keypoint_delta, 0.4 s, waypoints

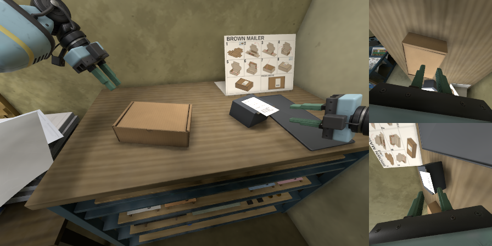R 353 247 343, -46 42 78, 20 91 -37, 34. L -238 185 426, 50 86 -5, 10 0 100, 28. Base. Head -1 40. Camera 356, 0 64 77, 100 0 0

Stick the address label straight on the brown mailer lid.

R476522537500501499500501499 L500500500 B500500500 E500499
